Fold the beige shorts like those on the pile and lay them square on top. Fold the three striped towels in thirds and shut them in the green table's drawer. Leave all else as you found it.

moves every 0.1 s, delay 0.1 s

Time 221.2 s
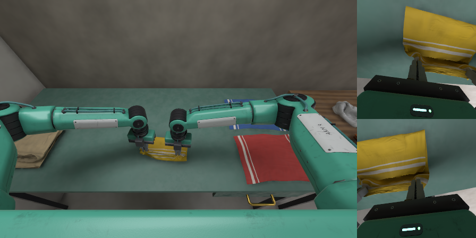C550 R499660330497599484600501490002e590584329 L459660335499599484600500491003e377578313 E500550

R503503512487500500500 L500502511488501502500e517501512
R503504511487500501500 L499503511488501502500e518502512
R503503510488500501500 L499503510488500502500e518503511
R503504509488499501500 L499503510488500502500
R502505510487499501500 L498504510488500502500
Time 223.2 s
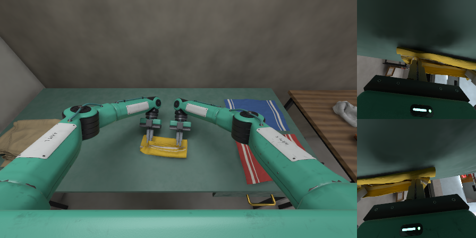C550 R500670346491558419599500490002e561601326 L460670351493558419600500491003e418595327 E500550

hold
hold
R503503502498499500510 L497502501498501500506
R503504504496499500528 L496504503497501500527
R503504505 L496504503
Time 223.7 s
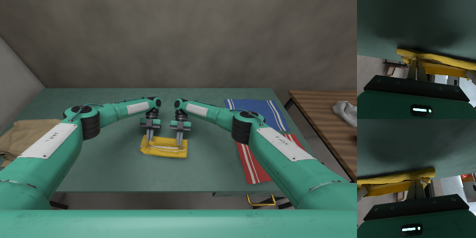C550 R500670347491557418599501489008e560601326 L459670351492557418600500491008e420595327 E500550

R502502506499499500510 L498502504499500501511
R502501509501500499500 L499500509500500501500
R501499513502500499505 L501499514502500500505
R501498517503500500500 L502498518
R500497517503500500500e452492493 L502496519503501500500
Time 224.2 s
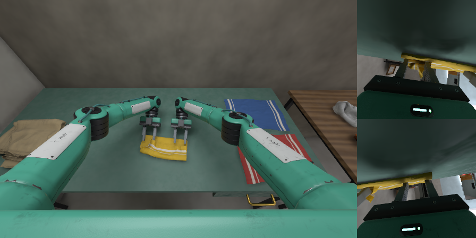C550 R501671352492555417599500490044e550601325 L458671355492555417600500491045e427597327 E500550

R501494515505500499500e480490500 L501494516506501499500
R501490513509499499500e519488510 L500491514509500499500
R503488511511499499500e539487514 L500489510510500499500e480482506
R501486508510500499500 L502486508510500499500
R501487505507501499500 L500487504508500499500
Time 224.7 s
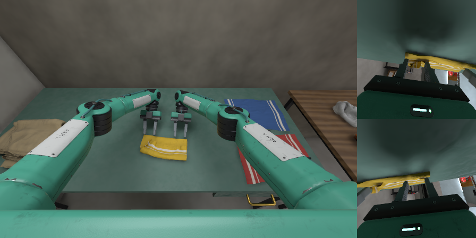C550 R502667360493565424600500491044e549596328 L459667364493565424600500490045e428592329 E500550

R500490502505501500500 L499490502505500499500
R500495501
R501499500501500500500
R500500499
L500500499
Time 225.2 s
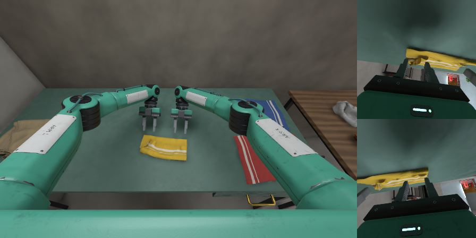C550 R502663362493571430599500490044e557592330 L459663366493571430600500490045e421587330 E500550

hold
hold
R500499497502500500500 L499499497502500500503
R499498494505500500497 L499498496505500500508
R498497492508500499500 L498496494508500500500
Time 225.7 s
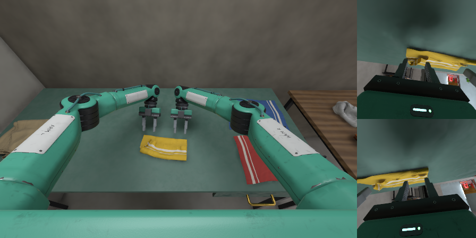C550 R502663362493572431600500490044e558592330 L458663365493572431600500490053e420587330 E500550

R497497491510500499493 L498494491510500499508
R496498489512500499500 L497494490512500498500
R496499488513500499490e525489502 L497496489513499498506
R496500487514500499500e523488502 L498497489514499498500e468486492
R497500488514500499500 L498499489514500498504
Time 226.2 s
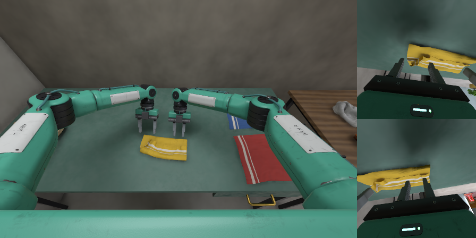C550 R500662356495585448600500490034e572588331 L457660361495585448600500491067e403581327 E500550

R497502487514500499500 L498501489514500499500
R496503488514500499495 L498503488514500499505
R496505488514500499500 L498504488514500498500
R496506488514500499500 L498505489514500498504
R497506490514500499500 L499505491514500498500
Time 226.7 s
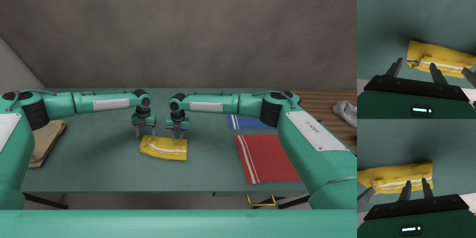C550 R498663350497596472600500491029e581583331 L456661356497596472600500491080e389575322 E500550

R498508491515500499500e504492501 L500507492514500498500
R498511492515500499500 L500513494514500499500
R498515492513500498497 L500518496513500499500
R499517495510500499500 L501520498510500499500
R500516498506500500500 L500519499506500499500
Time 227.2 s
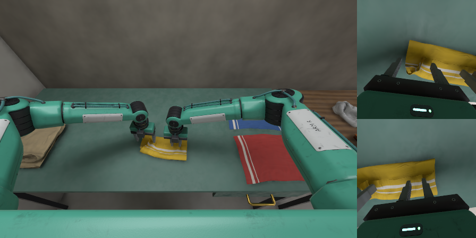C550 R497669346500600496600500491026e582581332 L456668353499600497600500491080e381576316 E500550

R501513500503501500500 L500515499e502505500
R501510499 L500510499
R500505499500500500500 L501504500
L500502499
hold
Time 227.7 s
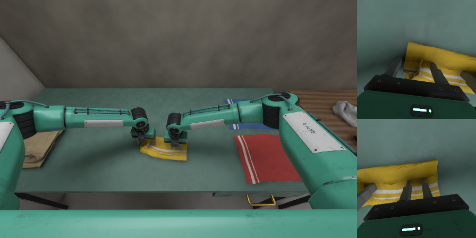C550 R497675346500600500600500490026e581584331 L456674353500600500600500491080e381579316 E500550

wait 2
L498500499
L495501500
L491501500
L488501500
L487501500
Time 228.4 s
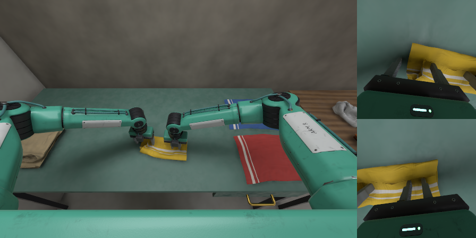C550 R497674346500600500600500490026e581584331 L453674353500600500600500491080e380579315 E500550

L486501501
L485501502
L485501502
L485501502
L485500502
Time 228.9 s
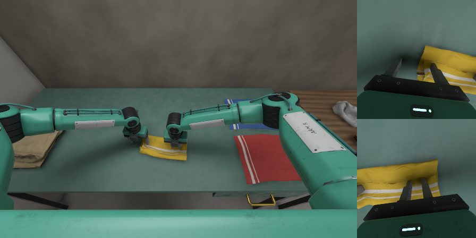C550 R497674346500600500600500490026e582584331 L445674354500600500600500491080e375578311 E500550

L486500502
L488500502e494495496
L492500501
L494500500
hold
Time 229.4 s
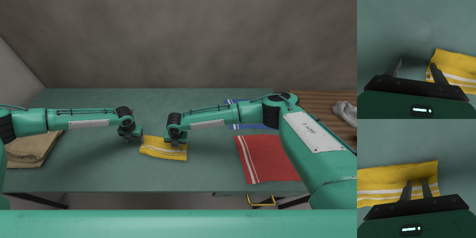C550 R497675346500600500600500490026e582584331 L439674356500600500600500490080e372577309 E500550

hold
hold
R501501499500500500494
hold
R500501500
hold
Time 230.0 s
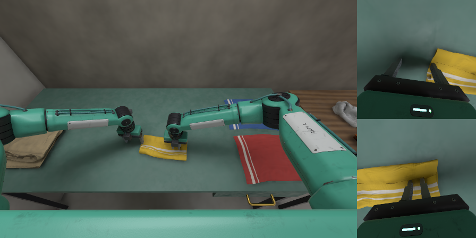C550 R497675346500600500600500490020e582584331 L438674355500600500600500491080e371577308 E500550

R500501499500500500493
hold
hold
hold
R501500499500500500493
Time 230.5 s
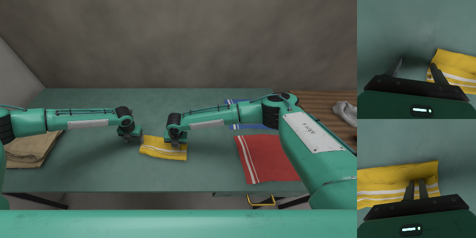C550 R497675346500600500600500490013e581584331 L438674355500600500600500491080e371577308 E500550

R501500499500500500493
R500500499501500500495
hold
hold
hold
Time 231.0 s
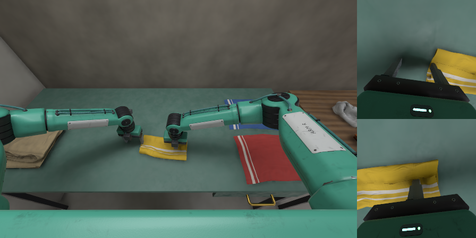C550 R497675346500600501600500490000e581584331 L438674355500600500600500491080e371577308 E500550

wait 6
R501500501 L499499500
R501501502 L499497500
R501501503 L499494499
R500501503 L499493499500500500496
R500500504 L498492499
R501500504 L499491499
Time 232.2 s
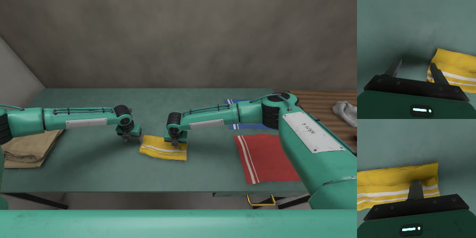C550 R497675347500600501600500490000e581585331 L437672356500600500600500491076e370576308 E500550

R501500505 L500491499
R501500504 L501491499501500500496
R501500503 L500490499
R501500503 L500490499500500500500
R501501503 L500491498
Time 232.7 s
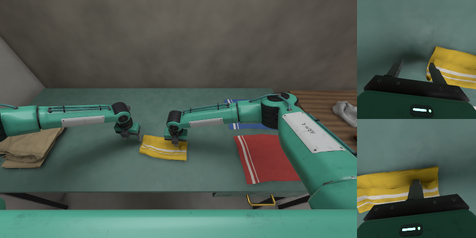C550 R497675350500600501600500490000e581584331 L437667355500600501600500491072e369574307 E500550

R500501502 L501493498
R500500501 L501495498
L501496499
L500498499
hold
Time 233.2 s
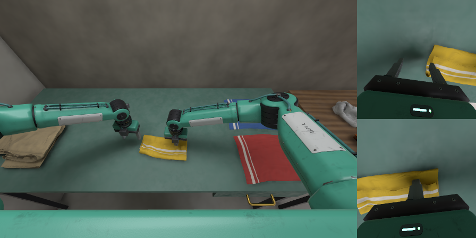C550 R497675351500600501600500490000e581585331 L437664355500600500600500491072e368572306 E500550

hold
hold
R501499499500500500510 L505500499500500500496
R501496499500500500509 L510500498500500500491
R501493499 L517501497e510500510
R502492499500500500509e502492502 L522502497500500500495
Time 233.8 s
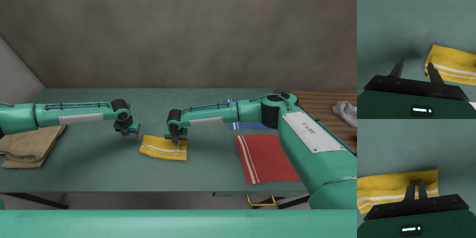C550 R497674351500600501600500490009e581584331 L439663355500600500600500491063e369572307 E500550

R505492498 L525502496
R507493497500500500521 L526502496500500500494
R511495494 L527505495
R514495492500500500511 L527507496501500500496
R515498491 L526510495
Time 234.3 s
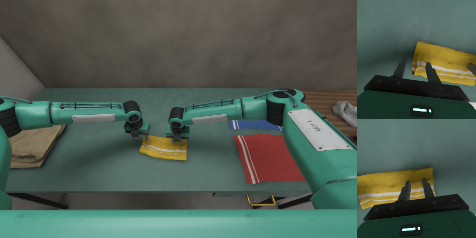C550 R500670350500600500600500490032e584581331 L452665353500600500600500491052e377574314 E500550

R513502490500500500503 L524512495500500500500
R509507492 L517516497e516509509
R505512495 L510518498e512508506
R502512497 L505515499
R500510498 L502511499
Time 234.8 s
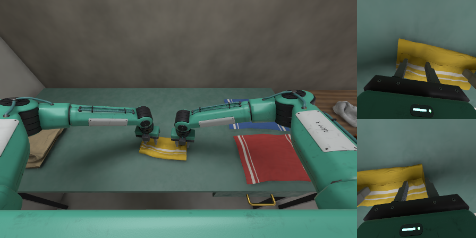C550 R505672346500600500599500490046e590581330 L462672352500600500600500491048e385579318 E500550

L500506499
R500502499
L500500499500500500497
L500500499500500500496
hold
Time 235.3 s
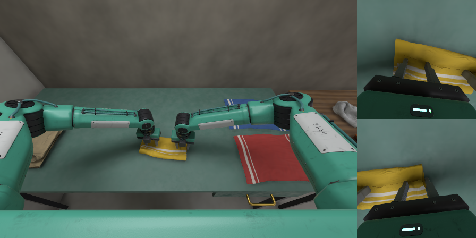C550 R506675346500600500600500490046e589583329 L463675352500600500600500491045e386581318 E500550

hold
hold
R500500500500500500492 L500501499500500500495
R499500500500500500485 L500501499500500500490
L501501499
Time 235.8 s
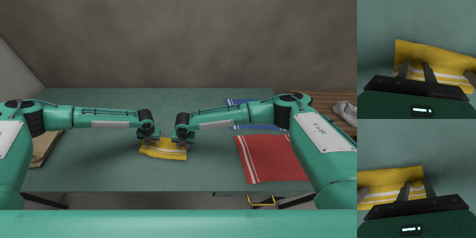C550 R505675346500600500599500490031e589583330 L462675352500600500600500491034e386581318 E500550

R498501499500500500492 L501501499500500500490
hold
R499500499500500500492 L500501499500500500492
R499500499
R498500499500500500492 L501501499500500500492
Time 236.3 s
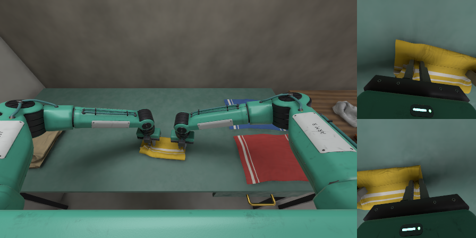C550 R505675346500600500599500490015e589583330 L463675352500600500600500491016e386581319 E500550

R498500499500500500492 L501501499500500500492
R500501499
R500501499
hold
R500501499
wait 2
R500499500 L500499500
R500496500 L500496500
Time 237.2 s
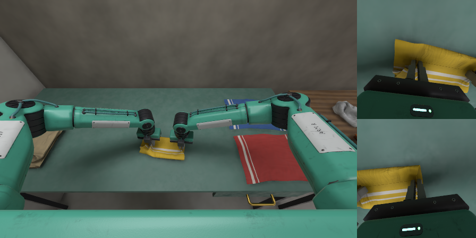C550 R504674346500600500599500490006e588583330 L463675352500600500600500491007e386581319 E500550

R501493501e500492502 L500493501501500500495
R501492502500500500495 L500491502500500500500
R502493504499500500500 L499493503498500501500
R503496506497500500500 L499495505497500501500
R503497509495500500500 L498497508496500501500
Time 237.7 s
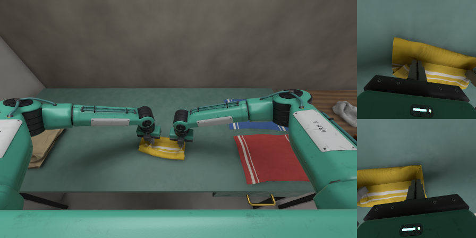C550 R504671347500600499600500490003e588581331 L463672353500600499600500490003e386579319 E500550

R503499510494500500500 L497498509495500501500
R503500510494500500500 L497500509494500502500
R504502508494500500500 L498502507494500502500
R504505507494500500500 L498504506494500502500
R504507506495500500500 L497506505495500501500
